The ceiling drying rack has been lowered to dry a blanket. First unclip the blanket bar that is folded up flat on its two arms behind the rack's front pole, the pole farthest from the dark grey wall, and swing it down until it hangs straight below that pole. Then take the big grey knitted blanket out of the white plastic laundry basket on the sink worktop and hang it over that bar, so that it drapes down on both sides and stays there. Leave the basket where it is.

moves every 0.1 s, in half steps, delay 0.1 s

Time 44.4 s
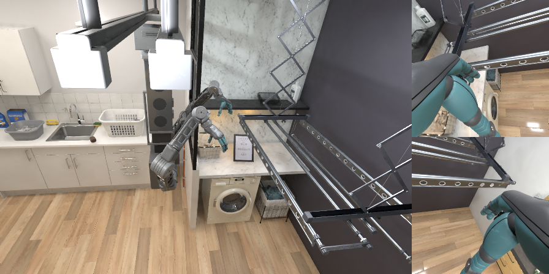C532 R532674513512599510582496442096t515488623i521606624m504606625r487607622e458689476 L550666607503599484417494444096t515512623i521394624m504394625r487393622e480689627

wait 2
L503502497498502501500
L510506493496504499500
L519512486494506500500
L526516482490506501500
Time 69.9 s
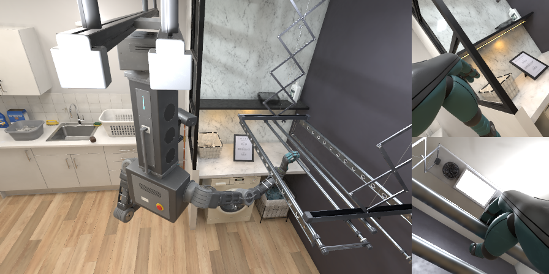C532 R678712552586450512450413493022t515527624i521565625m504563625r488564622e580754490 L459805606531574559465567434096t515512623i521394624m504394625r487393622e389798485

Rt500505500i500495500m500495500r500495500
Rt500505500i500495500m500495500r500495500
Rt500505500i500495500m500494500r500494500
Rt500505500i500495500m500494500r500494500
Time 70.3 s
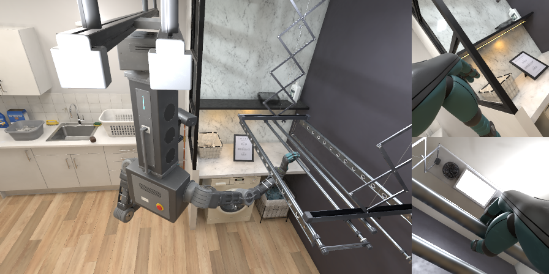C532 R678712552586450512450413493011t515532625i521560625m504558626r488559622e580754490 L459805606531574559465567434096t515512623i521394624m504394625r487393622e389798485

Rt500505500i500495500r500495500
Ri500495500
Rt500505498i500498499m500498499r500495500
R498508501501500502500t502521491i499489495m500494497
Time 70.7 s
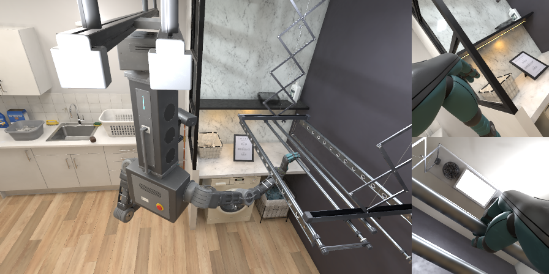C532 R678712552586450512450413493001t515537625i521554626m504551626r488551622e580754490 L459805606531574559465567434096t515512623i521394624m504394625r487393622e389798485

R498518501500500506500t504536481i498481490m501490494
R494536500499500511500t506539475i498478487m501489493r501493496
R489558499496500516500t505536478
R481586499496500522500t504535478i496478489m500493496r502492496
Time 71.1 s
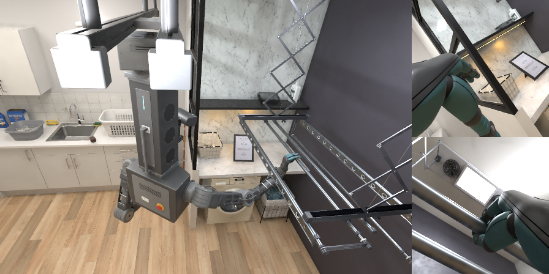C532 R678714552587453512453412493000t517544622i523553624m505545622r487550623e580757488 L459805606531574559465567434096t515512623i521394624m504394625r487393622e389798485

R470598498497500526500e465582460
R462586497497500526500t505535478m501495497r502495498e457586459
R453586495498500528500i498477488
R444586494498500528500r501494497
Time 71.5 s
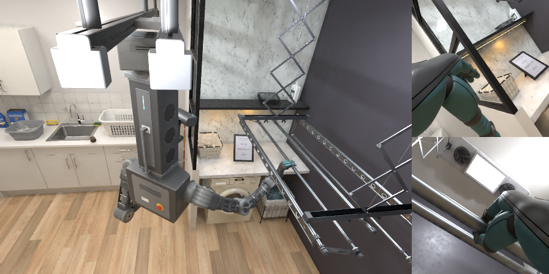C532 R675732552594469513469405497000t516545621i522553625m504544622r488549622e574771481 L459805606531574559465567434096t515512623i521394624m504394625r487393622e389798485

R437578491498500528500
R428570490498500528500
R422564490498500528500i499476487r501495498
R417554489498500528500r501496498e411564474
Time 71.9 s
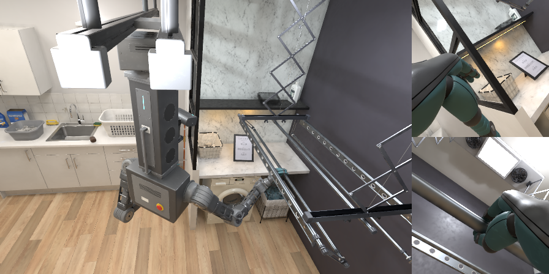C532 R667749551598487514487401499000t516545621i520553625m504544622r488549621e563785473 L459805606531574559465567434096t515512623i521394624m504394625r487393622e389798485

R413546488498502528500
R407536488498502528500
R406528486498502528500r500497499e407544482
R411516487499500525500r500498499e429530471
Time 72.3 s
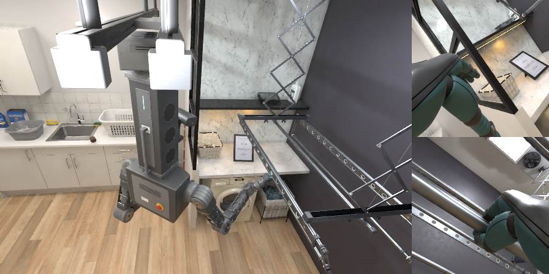C532 R649765548599510514510401503000t516545621i521553624m504544621r488548621e545797468 L459805606531574559465567434096t515512623i521394624m504394625r487393622e389798485

R417508487499500523500e454518464
R426500488498500521500m501495497e474510462
R436496490499502519500e490506465
R452492493500502513500t506534478e496502474
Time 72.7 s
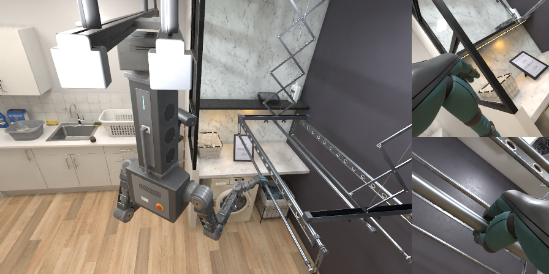C532 R632770546595528514527404505000t516545621i521552624m504544621r488548621e534802461 L459805606531575559465567434096t515512623i521394624m504394625r487393622e389798485

R465492496499500511500t505527485i499482491m501496498r500499500e497500482
R480490497t502510496i500494497m500499499
R493490498t500499500i500501500m500501500r500501500
Rt500498500i500503500m499504500r500503500
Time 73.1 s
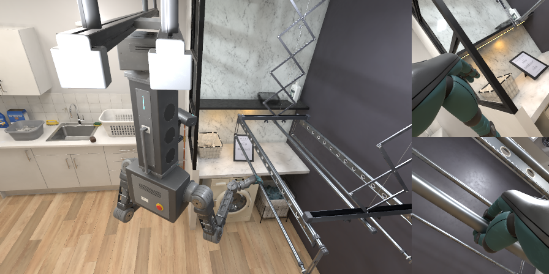C532 R624771545593535513534406505000t515545621i520552624m504543621r488548621e534802456 L459805606531574559465567434096t515512623i521394624m504394625r487393622e389798485

Rt499497499i500506500m499506500r500505500
Rt499484501i500517501m497522503r499519502
R500502500t499471500i500523501m498530504r499530502
Rt499472501m500524503r499519500
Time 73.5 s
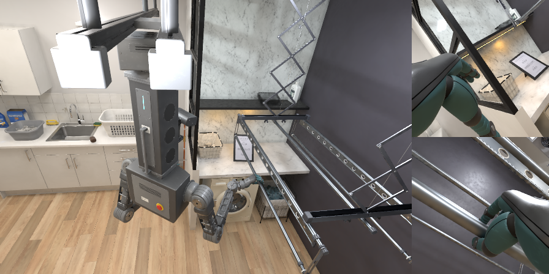C532 R624769544593534513534406505000t516537622i521557624m503548621r487552621e534802457 L459805606531574559465567434096t515512623i521394624m504394625r487393622e389798485

Rt499488500i500510500m501513501r500507499
Rt500500501m502506500r501504499
Rm502504500r501505499
hold
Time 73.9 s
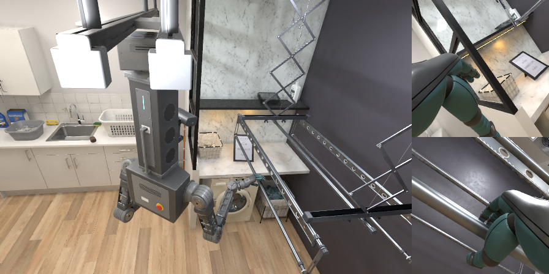C532 R624770544593535513534406505051t515511624i521578625m502576625r486575622e534802457 L459806606531574559465567434096t515512623i521394624m504394625r487393622e389798485

Rt500501500
hold
hold
R479498500499496502500t500488500i500512500m500512500r500512500
R454494499498490507500t500476499i500523500m500524500r500520500
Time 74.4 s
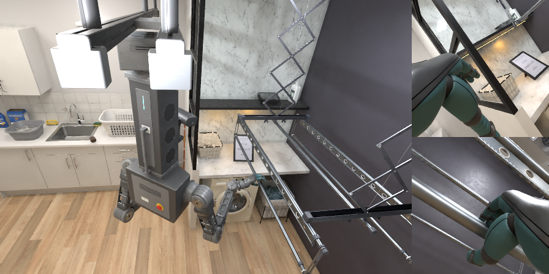C532 R624770544593535513535406505051t515514624i521580625m504580625r487581621e534802457 L459805606531574559465567434096t515512623i521394624m504394625r487393622e389798485

R422492498499482511500t500476498i500521499m500524500r500521500e468506462
R405494497498476513500t500485498i500511499e473502445
R404502501492474517500i500506499r500507500e477500444
R416512506489472520500r500504500e482498453
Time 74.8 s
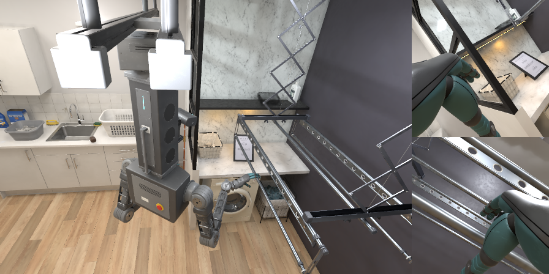C532 R607769544587543525541409512096t515488623i521603625m504605625r487604622e528803449 L459806606531574559465567434096t515512623i521394624m504394625r487393622e389798485

R433520513487472520500
R446528514487470520500
R453530516485472521500
R455532515485472521500
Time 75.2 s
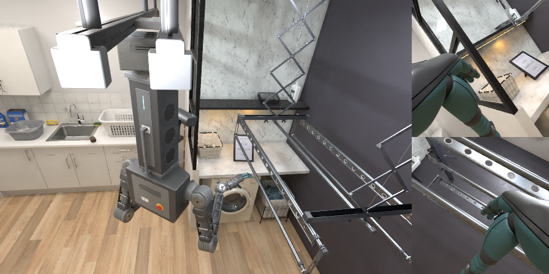C532 R593774547574557536549418529096t515487623i521606624m504606625r487607622e526802441 L459805606531574559465567434096t515512623i521394624m504394625r487393622e389798485

R455532517485472521500
R455534517485472521500e534486475
R455532517485472521500
R455532517485472521500
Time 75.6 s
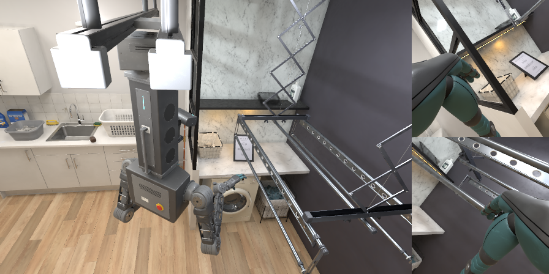C532 R583781551557571542553430548096t515487623i521606624m504606625r487607622e530800436 L459805606531574559465567434096t515512623i521394624m504394625r487393622e389798485

R455532517486472523500
R458530519485474521500
R465526516489478518500
R474520512491482513500
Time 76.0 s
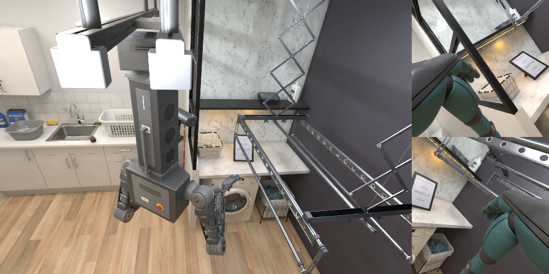C532 R574788555538582543551443564096t515487623i521606624m504606625r487607622e538797434 L459805606531574559465567434096t515512623i521394624m504394625r487393622e389798485

R485512505
hold
hold
hold
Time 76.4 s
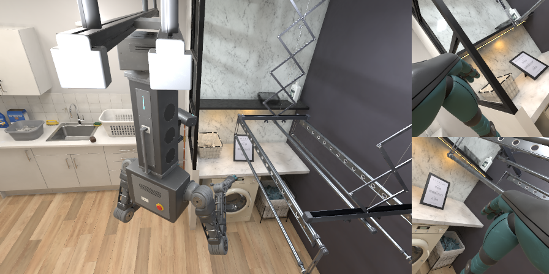C532 R571790556531585543550447569096t515487623i521606624m504606625r487607622e541796433 L459805606531574559465567434096t515512623i521394624m504394625r487393622e389798485

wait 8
B501501502
B501501506
B502502513
B503502519
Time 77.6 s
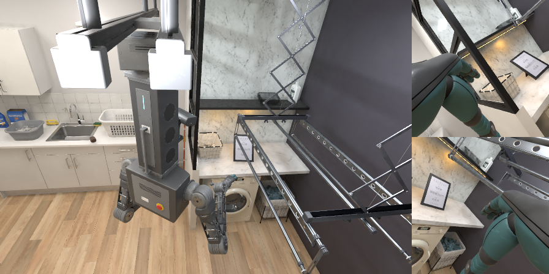C532 R570790558531585543549447569096t515487623i521606624m504606625r487607622e541796434 L457805607530574559466567434096t515512623i521394624m504394625r487393622e389798485

B505503526
B506504532
B507505538
B509505544
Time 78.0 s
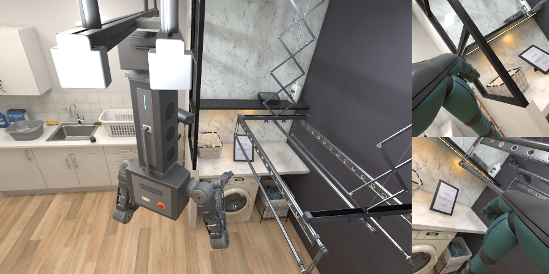C532 R563790569528585546543447573096t515487623i521606624m504606625r487607622e543796442 L447805609526574562471567431096t515512623i521394624m504394625r487393622e389798482

B511506549
B512507554
B514507559
B516507565
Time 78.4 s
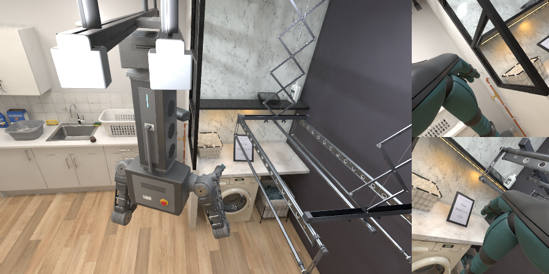C532 R550790586522585549534447577096t515487623i521606624m504606625r487607622e547796460 L431805612518574564480567428096t515512623i521394624m504394625r487393622e388798478

B518507569
B520507573
B522506576
B524505580
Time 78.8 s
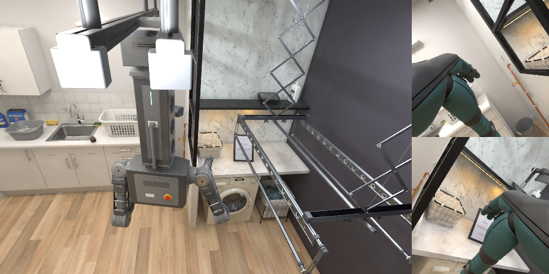C532 R525790614511585552516447583096t515487623i521606624m504606625r487607622e548796486 L402805612504574567496567426096t515512623i521394624m504394625r487393622e389798474

B526504583
B528503585
B529501587
B530500589
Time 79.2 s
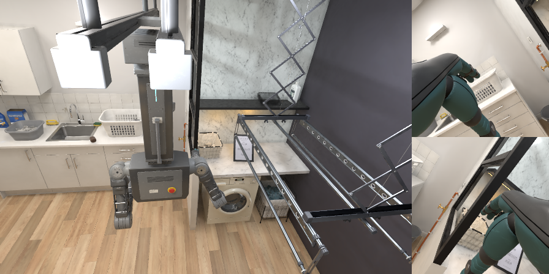C532 R497790636500585553499447585096t515487623i521606624m504606625r487607622e546796519 L377805609490574566511567426096t515512623i521394624m504394625r487393622e393798470

B531498591
B531495591
B530493591
B530492591
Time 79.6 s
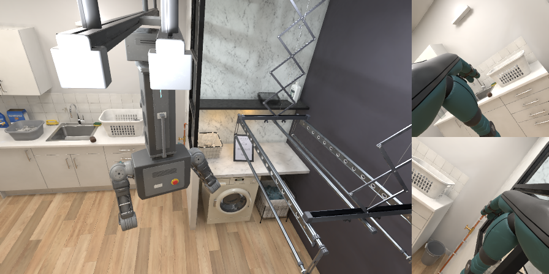C532 R455790658485585551475447581096t515487623i521606624m504606625r487607622e536796556 L348805598472574560532567433096t515512623i521394624m504394625r487393622e402798470

B529490591
B528488590
B526487588
B524486586
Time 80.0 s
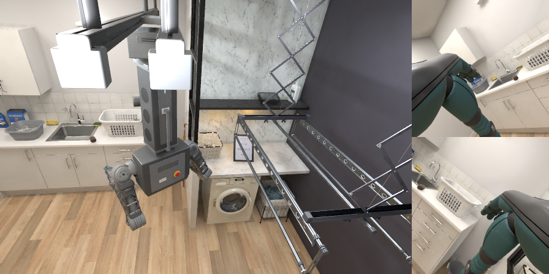C532 R421790667474585546457447573096t515487623i521606624m504606625r487607622e521796589 L330805585459574553546567442096t515512623i521394624m504394625r487393622e413798472

B522485583
B520485580
B518484577
R500500500 B516485574
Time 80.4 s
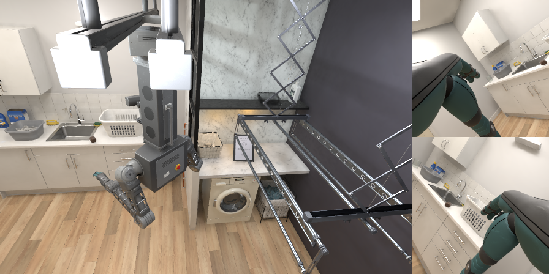C532 R383790667462585538440447559096t515487623i521606624m504606625r487607622e502796616 L317805564446574540560567456096t515512623i521394624m504394625r487393622e425798476

B514485570
B511486566
B509487561
B508489556
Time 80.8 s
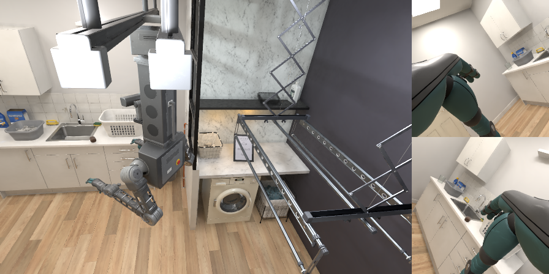C532 R359790661456585529429447546096t515487623i521606624m504606625r487607622e484796635 L314806547440574528568567469096t515512623i521394624m504394625r487393622e437798482

B507489550
B506490545
B504492539
B503493533
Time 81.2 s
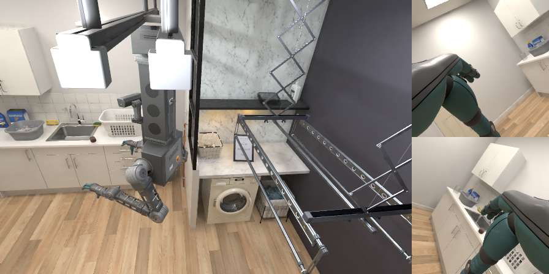C532 R343790653452585523423447536096t515487623i521606624m504606625r487607622e470796645 L314805534436574520571567478096t515512623i521394624m504394625r487393622e446798487

B502495527
B502496521
B501497515
B501498508
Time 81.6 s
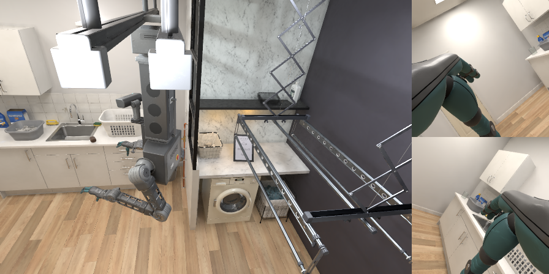C532 R335790647450585519421447530096t515487623i521606624m504606625r487607622e462796650 L316805526435574515573567484096t515512623i521394624m504394625r487393622e451798490

B501498504
B503492505
B506482511
B511470517
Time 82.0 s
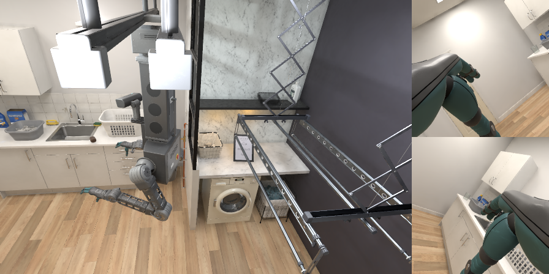C532 R333791647450585518420447529096t515487623i521606624m504606625r487607622e460796652 L316805526435574513573567485096t515512623i521394624m504394625r487393622e452798492

B514461523
B516452529
B518444533
B519438537
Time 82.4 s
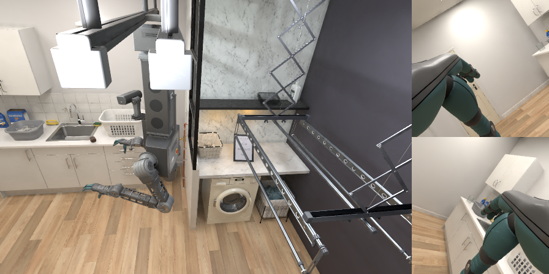C532 R325790657449585515419447523096t515487623i521606624m504606625r487607622e452796668 L316805535434574509574567490096t515512623i521394624m504394625r487393622e454798508

B518434539
B516431540
B514430540
B512432539
